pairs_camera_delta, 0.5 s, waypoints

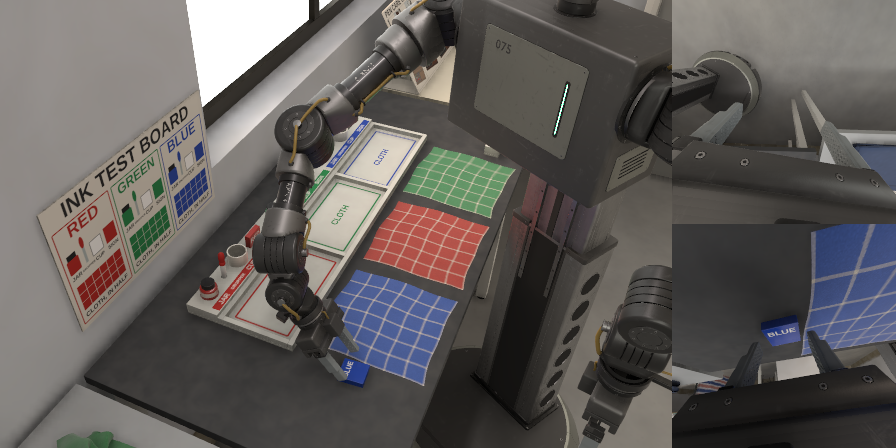R 21 274 1275, 54 75 38, 34 -61 72, 64. L 393 306 957, 0 76 65, -58 53 -62, 110. Base. Camera 1075, 0 -76 -65

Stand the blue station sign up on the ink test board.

R: position x=+1 y=+17 z=+13 | L: position x=+0 y=+0 z=+0 | base forward=+0 left=+0 turn_left=+0.0
